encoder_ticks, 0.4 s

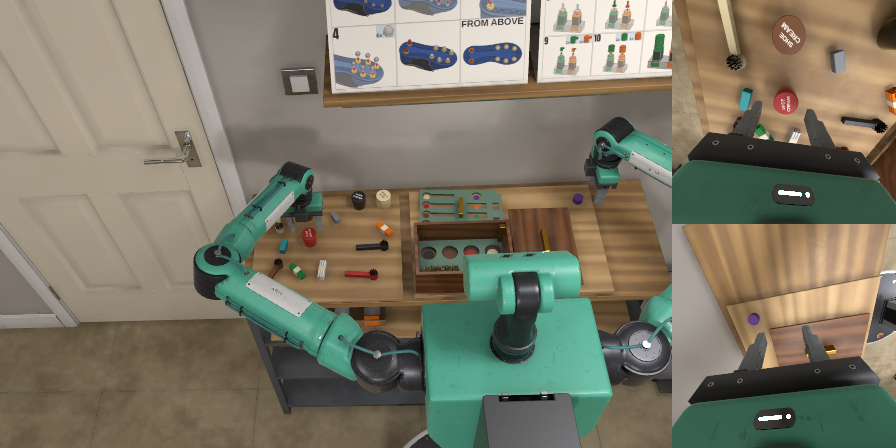R joints 101 51 -104 92 -83 85 -50, 634 -330 156, 0 0 -100, -100 2 0, 53. L joints 104 61 -116 90 97 -76 26, 611 446 91, 0 0 -100, -1 -100 0, 64. Torso joints 588. Base. Camera -534 214 1637, 59 8 -80, 1 -100 -9
3202,2630,869,3091,1104,3016,1484,53,3228,2741,726,3074,3148,1188,2349,64,588,0,0,2048

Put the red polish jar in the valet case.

3202,2630,869,3091,1104,3016,1484,53,3213,2738,726,3073,3142,1202,2353,64,588,0,0,2048
